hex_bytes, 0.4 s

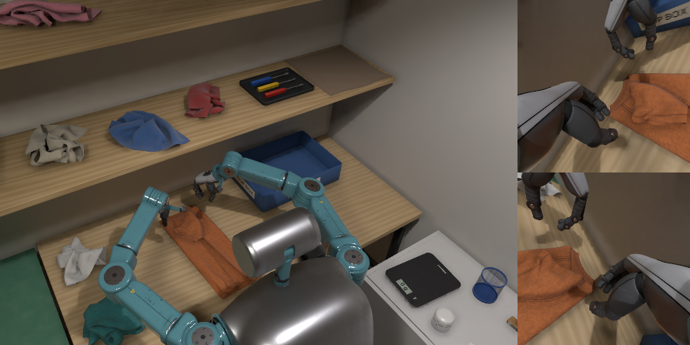R -150 1211 1266, 0 100 0, -87 0 49, 27, tips 15 26 124, 21 67 126, 4 68 125. L -284 1211 1147, 0 100 0, 17 0 -99, 27, tips 15 -26 124, 21 -68 125, 4 -68 125. Base. Camera 1311, 3 65 76, 100 -4 0

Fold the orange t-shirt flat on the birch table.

7FA9BC994800800800B708008008008008008008008008007E75BD98B8047FD741B8F800800800800800800800800800800800800
